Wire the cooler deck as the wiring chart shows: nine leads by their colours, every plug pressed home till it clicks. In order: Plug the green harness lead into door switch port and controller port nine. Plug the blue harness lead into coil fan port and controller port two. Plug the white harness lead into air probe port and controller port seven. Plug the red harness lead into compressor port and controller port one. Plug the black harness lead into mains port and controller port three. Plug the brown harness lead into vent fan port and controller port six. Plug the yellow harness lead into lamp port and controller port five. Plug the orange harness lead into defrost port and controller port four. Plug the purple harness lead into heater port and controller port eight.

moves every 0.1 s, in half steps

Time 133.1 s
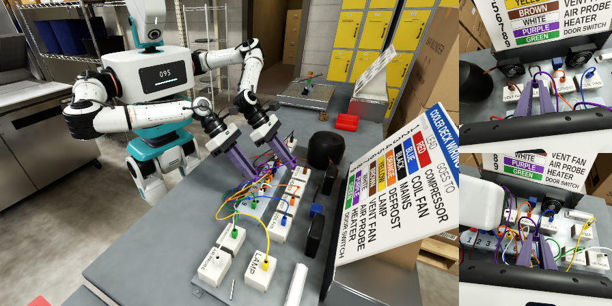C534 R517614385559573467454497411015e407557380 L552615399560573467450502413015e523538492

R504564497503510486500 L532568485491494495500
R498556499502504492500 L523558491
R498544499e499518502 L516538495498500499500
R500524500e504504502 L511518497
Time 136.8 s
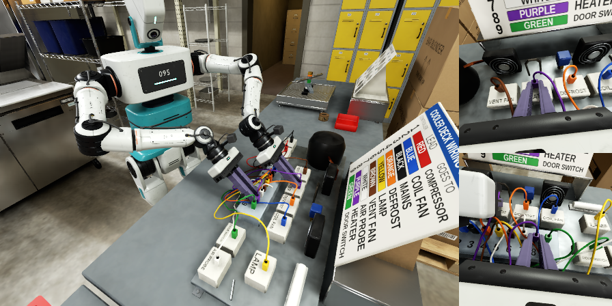C534 R519632382564568464451501413015e407571382 L557632397562570465451500413015e522552487

hold
hold
R504518497 L502516501
R504510497 L502508501
R504506497 L502504501
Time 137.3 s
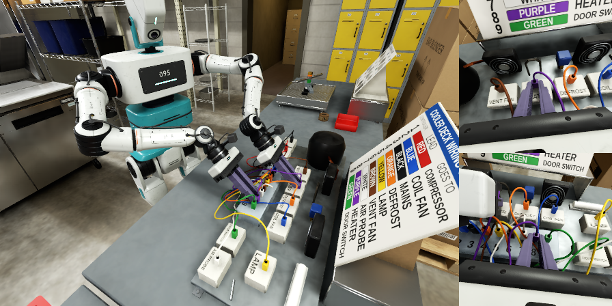C534 R519632382563569465451501413015e407571382 L557632397561571466451500413015e522552487

R504502497501500503510 L502502501503500504510
R504502497499500502503 L502502501502500501503
R503502499e500494500 L500502500
R500498500e498494499 L496498503
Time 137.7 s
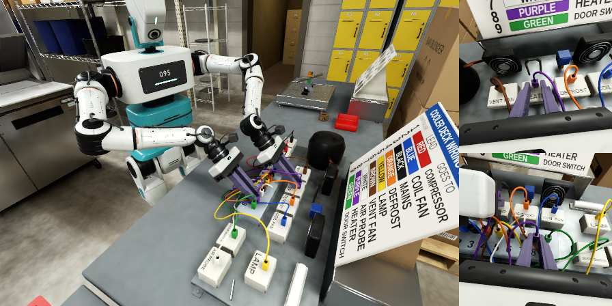C534 R519632381562570465451500413018e407570382 L557632397561572466451500413025e522552487

R494492503e493494496 L491490504
R479474514e485484490 L478472511
R461456523 L462454521
R445442528500500500500 L449436528e506446519
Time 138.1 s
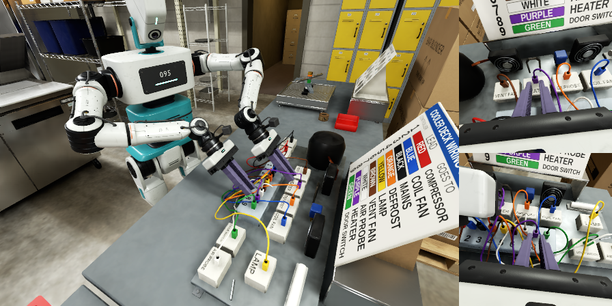C534 R514627384562570465451500413018e404567380 L553626399561572466451500413018e523547490

R436434532 L440428532e502436522
R427432527 L437426535
R423440518500500500505 L436424537502498501505
R419454503 L435422538
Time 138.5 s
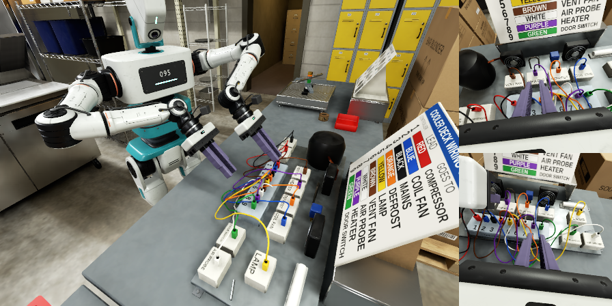C534 R497611390563569465451500413018e392560376 L537608408561572466451500413018e524534495

R421470491502500501540 L435424538500500500540e490444520
R446484488501500503540 L437426544500500500540
R471494491499500502540 L437430551502498501528
R490500497500500500540 L447444563
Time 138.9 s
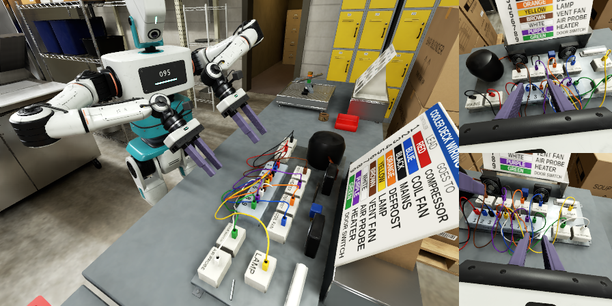C534 R487608388563570465451500413041e380557374 L524593418561572466451500413058e522523500

R496500498500502500530 L460458569e499462540
R500500500 L474476559
L486490540
L494498520
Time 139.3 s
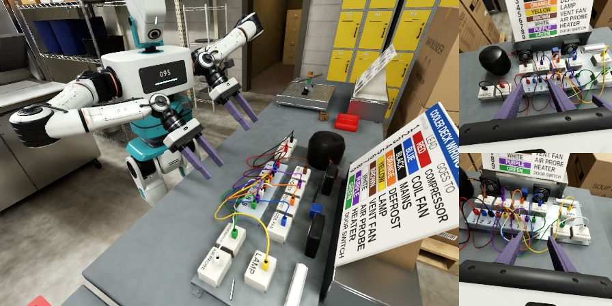C534 R487608388563570465451500413061e380558374 L519588429561572466452500412060e523517508

L499500506
L500500500500500500500
hold
hold
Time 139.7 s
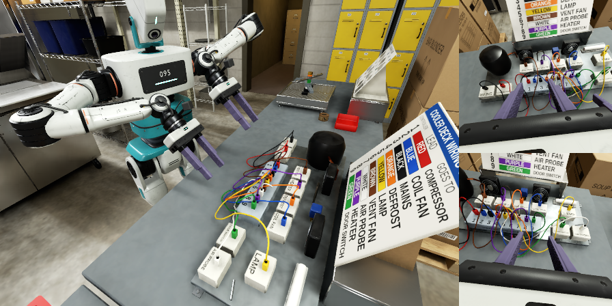C534 R487608388562570465451500413061e380558374 L519588429561572466452500413060e523517508

hold
hold
hold
hold
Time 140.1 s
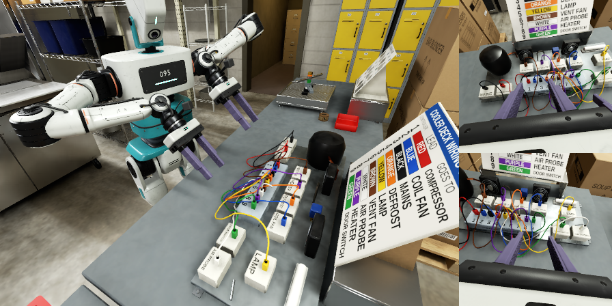C534 R487608388562570465451500413061e380558374 L519588429561572467452500412060e523517508

done
